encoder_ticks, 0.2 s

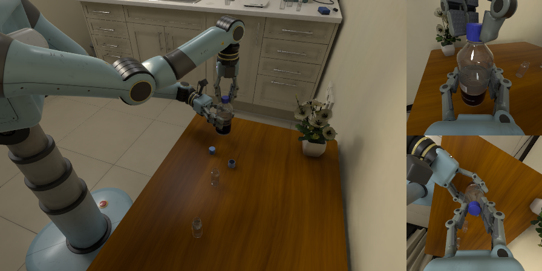R joints 60 -16 51 -9 -107 120, 633 -79 186, 0 1 -100, 95 -32 0, 26. L joints 37 -12 40 -99 55 -103, 638 -92 103, 42 -90 -13, -91 -42 0, 55. Torso joints 383. Camera 281 -690 617, 30 70 -65, 91 -40 -1
2729,1862,2624,1947,827,3412,26,2474,1909,2509,919,2670,875,55,383

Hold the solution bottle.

2729,1862,2626,1946,826,3410,0,2473,1909,2510,918,2670,877,46,383
